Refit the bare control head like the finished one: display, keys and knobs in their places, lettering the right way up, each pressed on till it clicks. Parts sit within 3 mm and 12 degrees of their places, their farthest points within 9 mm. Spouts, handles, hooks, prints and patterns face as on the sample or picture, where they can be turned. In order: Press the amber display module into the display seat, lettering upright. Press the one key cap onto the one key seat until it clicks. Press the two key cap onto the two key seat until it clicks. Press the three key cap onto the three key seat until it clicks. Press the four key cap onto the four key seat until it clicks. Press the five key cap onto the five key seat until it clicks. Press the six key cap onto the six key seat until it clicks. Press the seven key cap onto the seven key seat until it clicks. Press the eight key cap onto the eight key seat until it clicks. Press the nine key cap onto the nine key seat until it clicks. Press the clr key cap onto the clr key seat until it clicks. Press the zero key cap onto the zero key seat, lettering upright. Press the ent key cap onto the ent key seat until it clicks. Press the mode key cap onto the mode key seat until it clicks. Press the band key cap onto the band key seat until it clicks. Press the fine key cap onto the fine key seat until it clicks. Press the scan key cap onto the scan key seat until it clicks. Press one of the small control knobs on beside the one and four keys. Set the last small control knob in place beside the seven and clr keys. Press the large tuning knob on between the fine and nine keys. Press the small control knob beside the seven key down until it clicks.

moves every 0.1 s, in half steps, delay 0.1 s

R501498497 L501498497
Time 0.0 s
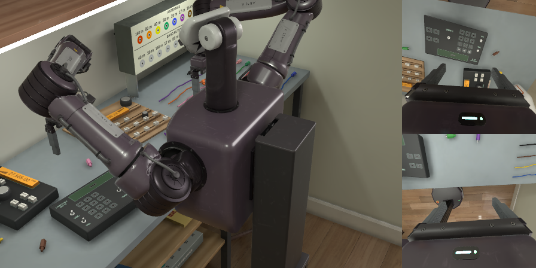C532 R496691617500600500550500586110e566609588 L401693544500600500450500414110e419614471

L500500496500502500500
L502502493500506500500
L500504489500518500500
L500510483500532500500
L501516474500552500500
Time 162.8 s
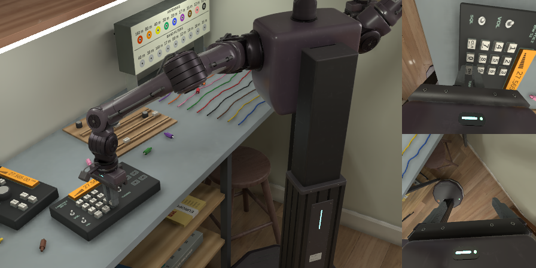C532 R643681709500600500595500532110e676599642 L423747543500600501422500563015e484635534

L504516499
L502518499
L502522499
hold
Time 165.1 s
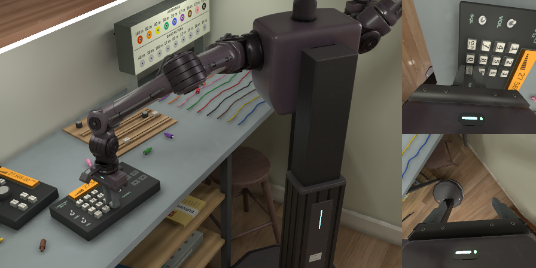C532 R643681709500600500595500532110e676599642 L423749543500600500422500563020e484636534

L497470525503500503500e509496496
L491478544e500498500
L484486570505500502500e485504506
L477490592506500504500e476510509
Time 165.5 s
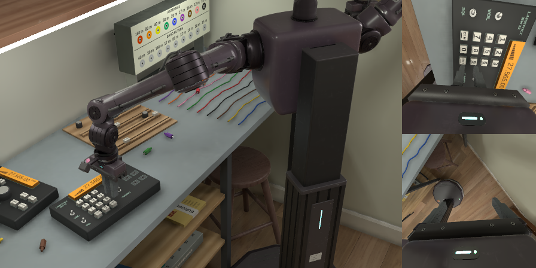C532 R643681709500600500595500532110e676599642 L422743550498600502422497562023e485634533

L474492606503502503500e463512516
L474492617503502503500e453518522
L471492620503500503500e445520530
L473494620503500501500e439524536
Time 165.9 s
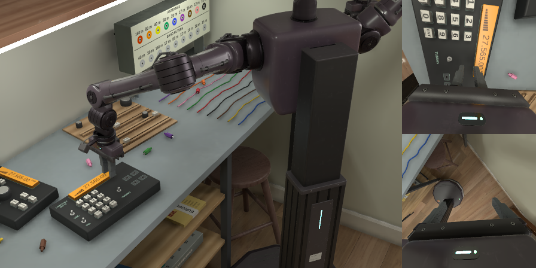C532 R643681709500600500595500532110e676599642 L416741575495600505423493563023e477637537

L473498620
L472500618
L474502617
L474502617499500498500
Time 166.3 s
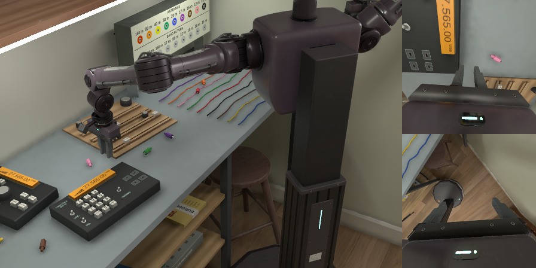C532 R643681709500600500595500532110e676599642 L410741598495600506423493563023e463642548

L476504616497502497500
L476506612495502498500
L478508600495500498500
L483512586497500497500
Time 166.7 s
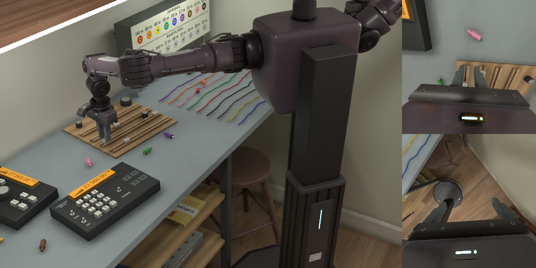C532 R642681709500600500595500532110e676599642 L404742628498600503423497564023e448648567

L489520562497500497500
L493524539497500499500
L498520518
L500514504
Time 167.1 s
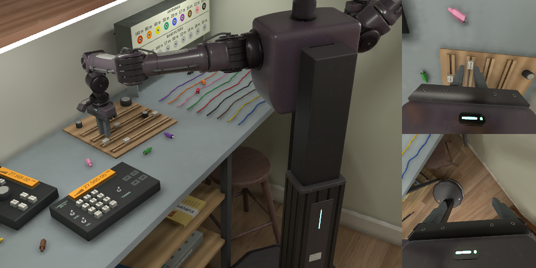C532 R642681709500600500595500532110e677599642 L401747641500600500423500564023e443654583

L500504500500500500500
hold
hold
hold
L502500499
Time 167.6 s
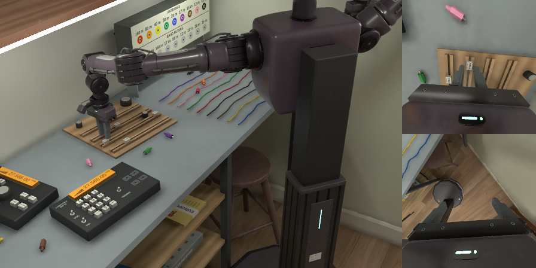C532 R643681709500600500595500532110e677599642 L401749641500600500423500564023e442655585

L502504499
L502514499500502500500
L502520499
L504522499
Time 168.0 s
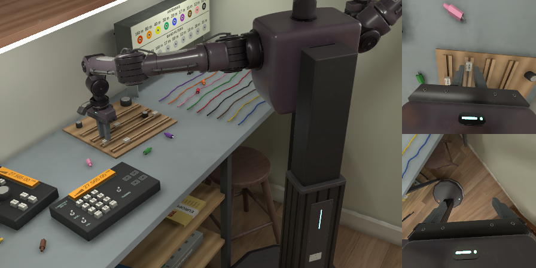C532 R643681709500600500595500532110e677599642 L401751641500600500423500564023e442655586

L504520499501500502500
L502510499
L502502499
hold
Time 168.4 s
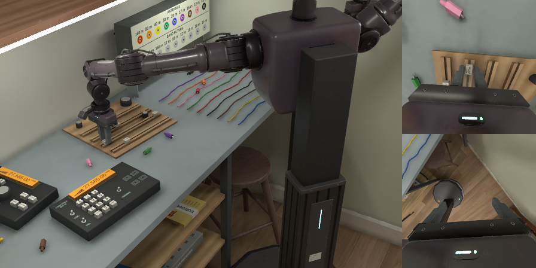C532 R642681709500600500595500532110e677599642 L401755641500600500423500564023e442656587

hold
L502498499500500500477
hold
hold
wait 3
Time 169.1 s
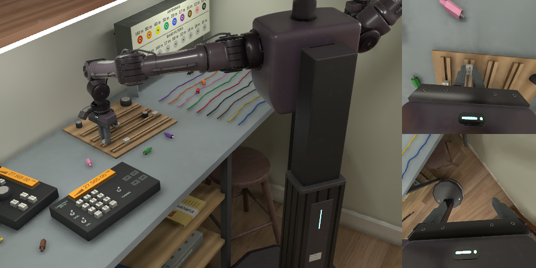C532 R643681709500600500595500532110e677599642 L401755641500600500423500564015e442656587

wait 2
L501492497
L503484497
L506468493
L508454486501500502500
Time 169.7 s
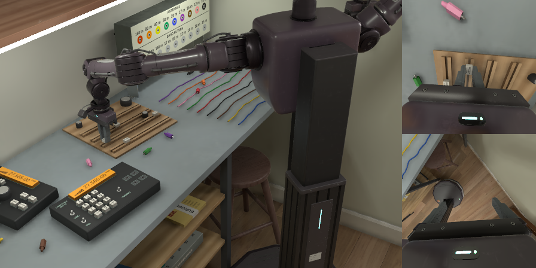C532 R642681709500600500595500532110e677599642 L401753641500600500423500564015e442656586

L518444468506500504500
L527444447508500505500
L536458422508500505500e539470400
L545476406508500505500e555476391
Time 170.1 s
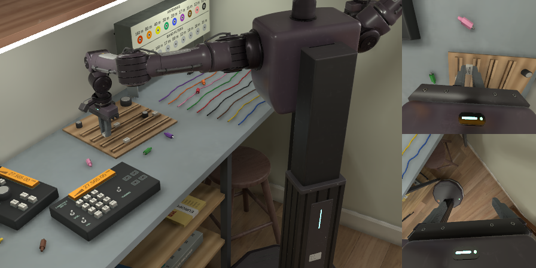C532 R642681709500600500595500532110e677599642 L404743634497600504423495564015e446650574

L551488397508498503500
L551494393
L553498392
L553502392497500499500e572476436
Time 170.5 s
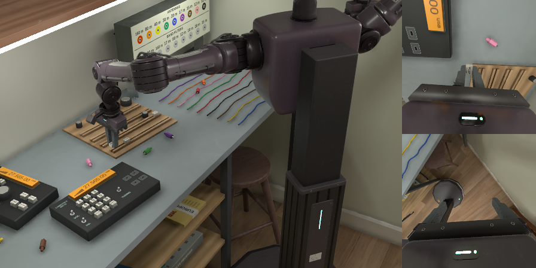C532 R643681709500600500595500532110e676599642 L415739609494599509423490563015e460644551

L551504393494500496500e569478446
L549504398493500494500e562476459
L542506413491498493500e542480475
L533508434491498493500e524486489
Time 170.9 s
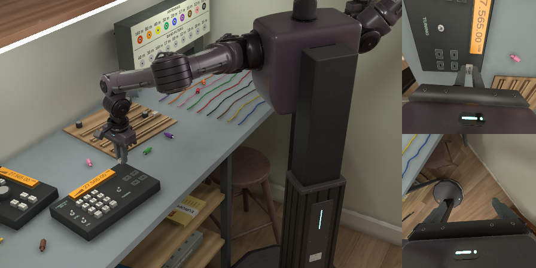C532 R643681709500600500595500532110e676599642 L426740586497600505423495563015e475638538

L518508459492500497500e511492496
L509510479495500498500
L503510492
L501510497
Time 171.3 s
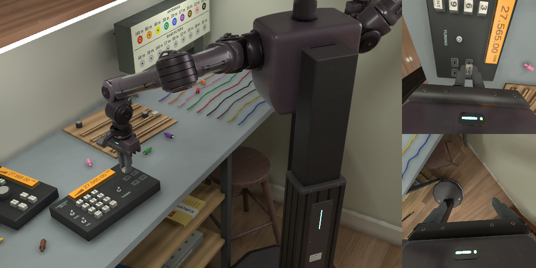C532 R643681709500600500595500532110e676599642 L430743578500600500422500563015e478636536

hold
hold
L502500499
hold
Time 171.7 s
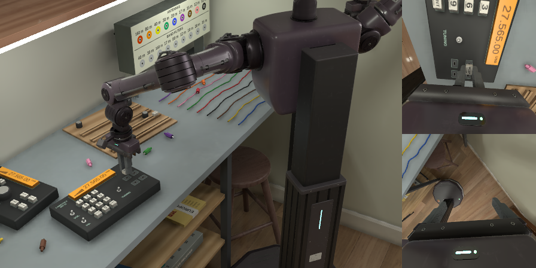C532 R643681709500600500595500532110e676599642 L430744578500600500422500563015e478636537

hold
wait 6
L501504497
L501512497
L502514499
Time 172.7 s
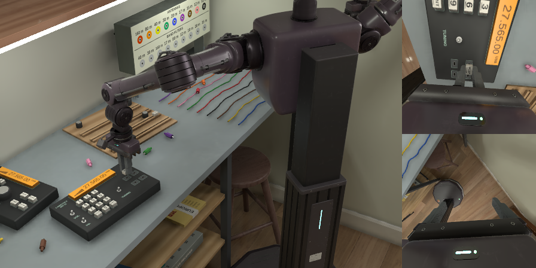C532 R643681709500600500595500532110e676599642 L430744578500600500422500563015e478637537

L502514499
L501512497
L501512497
L502514499
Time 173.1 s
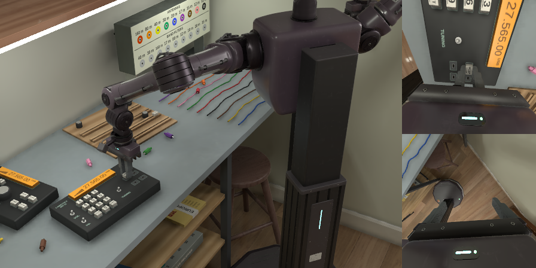C532 R643681709500600500595500532110e676599642 L430748578500600499422500563015e476638537

L502518499
L502518499
L501520497
L501522497
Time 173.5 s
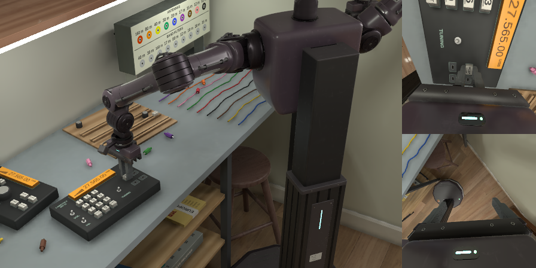C532 R643682709500600500595500532110e676599642 L430749578499600500422499563015e475638538

hold
hold
hold
L501512497
L502508499
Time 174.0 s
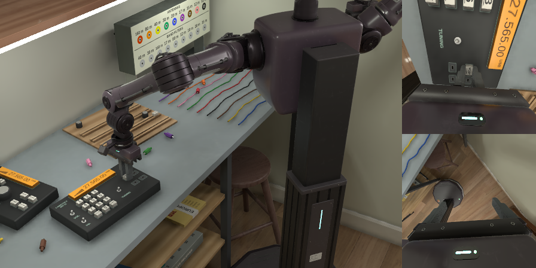C532 R643682709500600500595500532110e676599642 L430750578499600500422500563015e475638538

L502504499
L502500499500500500510
L502500499500500500505
hold
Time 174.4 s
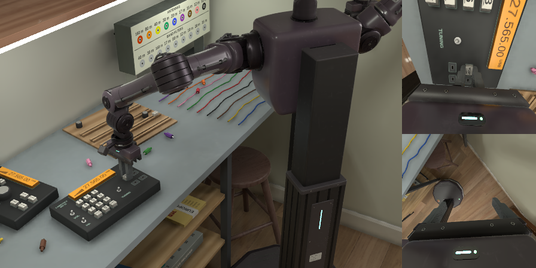C532 R643681709500600500595500532110e676599642 L430750578499600499422500563015e475638538

hold
hold
hold
hold
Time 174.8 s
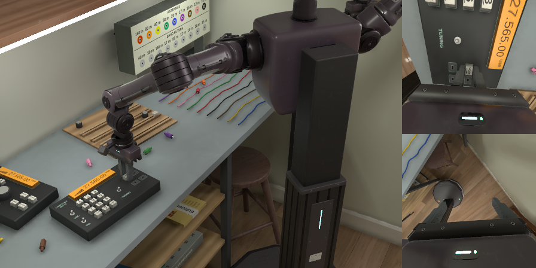C532 R643681709500600500595500532110e676599642 L430750578500600500422500563020e475638538

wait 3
L501500497
hold
hold
L501496497
L501490497
L501480502e512500491
L500470506500500500503
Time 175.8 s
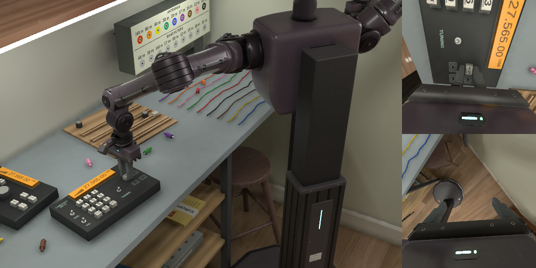C532 R643681709500600500595500532110e676599642 L430749578500600499422500563020e476638538

L496474519501500502500
L494482534503500501500
L485486561505500502500
L479490585505500502500
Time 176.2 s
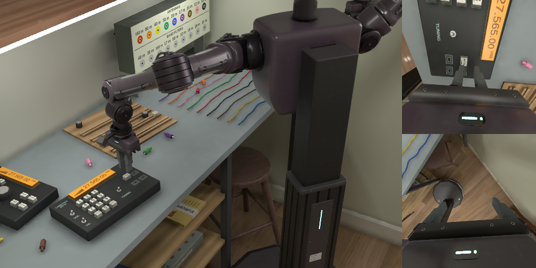C532 R643681709500600500595500532110e676599642 L429744582499600500422499563023e476638538

L473492602505502502500e442526539
L471492614e434530551
L472492618503500501500e432528562
L472494616e432528575
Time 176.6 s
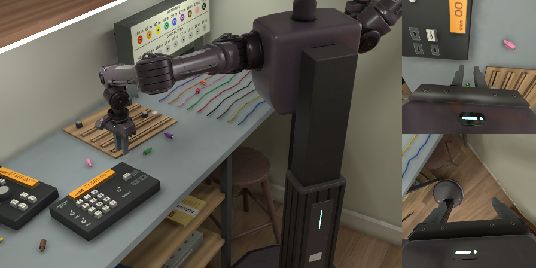C532 R643681709500600500595500532110e676599642 L423742604497600504423495563023e463643547

L472498616
L473500615
L473500615
L473502615500502500500
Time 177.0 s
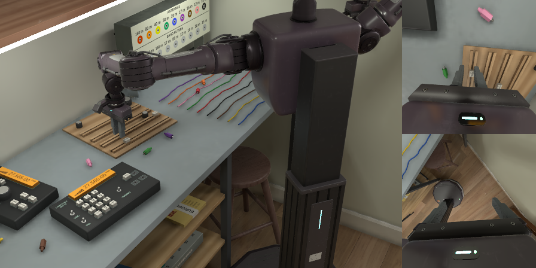C532 R643681709500600500595500532110e676600642 L416742634497600504423495563023e449649565

L473504613497502499500e465528616
L473506609496500500500e474524623
L479510596496500500500e487520616
L484514577497500499500
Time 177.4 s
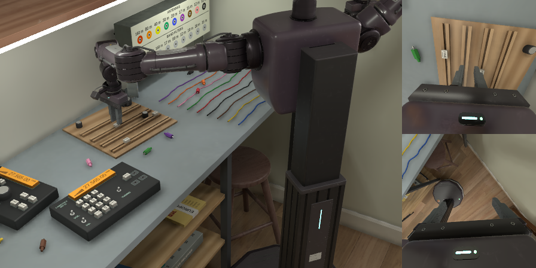C532 R642681709500600500595500532110e676599642 L409743659499600502423498564023e442655591

L489518549497500499500
L493522526
L498518511
L501508502500500500500
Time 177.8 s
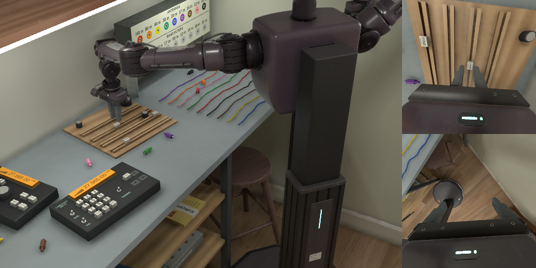C532 R643681709500600500595500532110e677600641 L407748670500600500423500564023e442659608

L502502499
hold
L502498499
hold
hold
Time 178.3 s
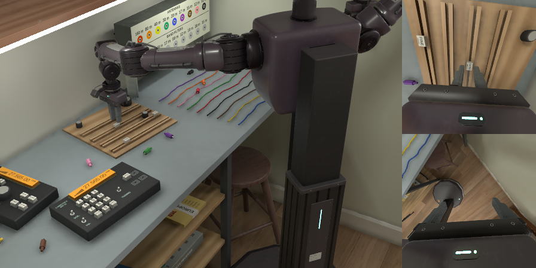C532 R643681709500600500595500532110e677599642 L407749670500600500423500564023e442659609

hold
L501496497
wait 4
L502502499
L502512499
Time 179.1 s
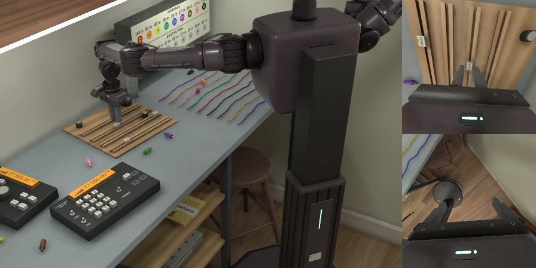C532 R643681709500600500595500532110e677599642 L407749670500600500423500564023e442659609

L502520499500502500500
L504522499
L504520499
L502512499
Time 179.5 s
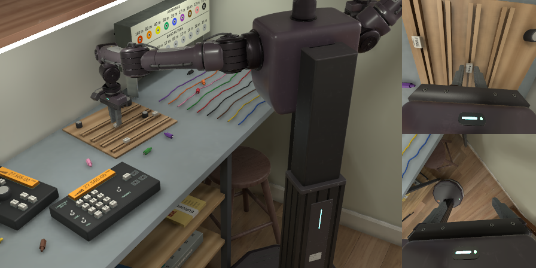C532 R643681709500600500595500532110e677599642 L407753670500600500423500564023e442661610

hold
hold
L502498499501500502477
L502498499
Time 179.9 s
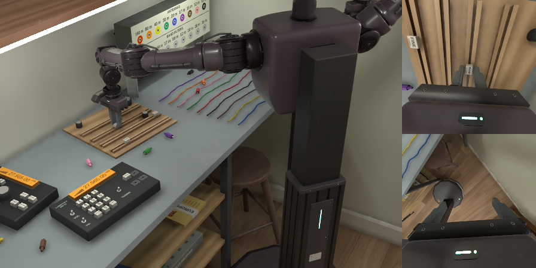C532 R643681709500600500595500532110e677599642 L407755670500600500423500564023e442661611

hold
hold
hold
hold
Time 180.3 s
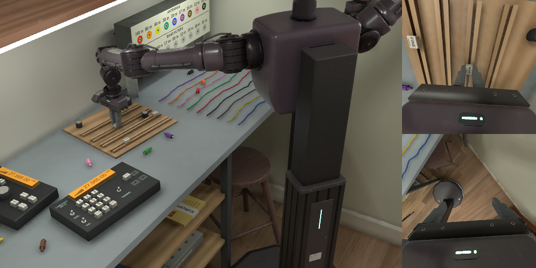C532 R643681709500600500595500532110e677599642 L407755670500600500423500564015e442661610

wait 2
L503492497
L503484497
L504468494
L506454487502500499500
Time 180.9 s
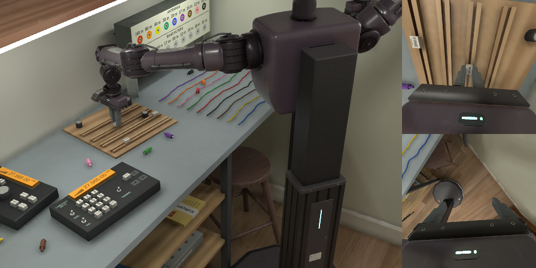C532 R643681709500600500595500532110e677599642 L407752670500600500423500564015e442661609

L512444470505500502500
L519446448506500504500
L526458424508500503500
L532472404510500503500
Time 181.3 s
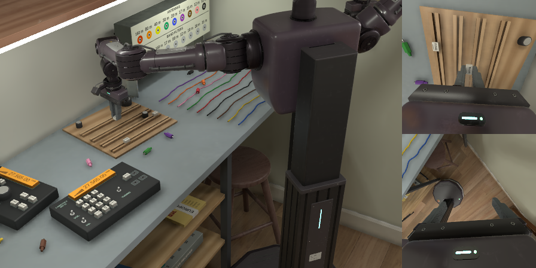C532 R643681709500600500595500532110e677599641 L410741662497600504424495564015e441656597

L537484394507498502500
L541492388504498500500
L541496388504500500500e548474396
L541496388e559478396
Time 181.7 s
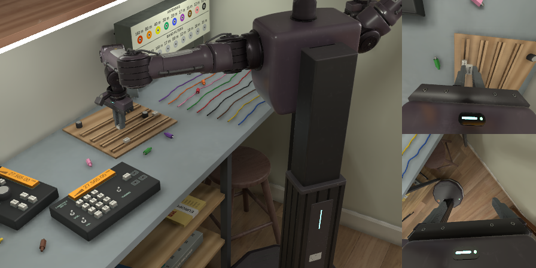C532 R643681709500600500595500532110e676599642 L417738637495600509423491563015e447649570

L542498385e564478409
L541502384497500499500e569474418
L541504384495500498500e569474433
L541504384492500497500e570474441
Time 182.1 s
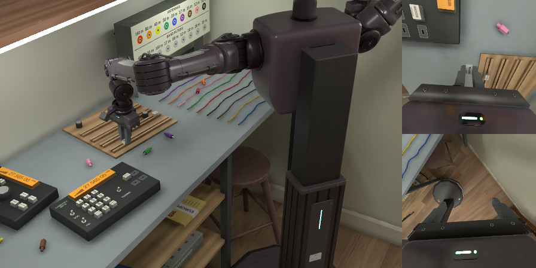C532 R643682709500600500595500532110e676599642 L426739612496600509423491563015e462644548

L537506394492498497500e562474455
L532508404492498495500e549478471
L525506426492500495500e535482480
L519506448492500497500e520490490
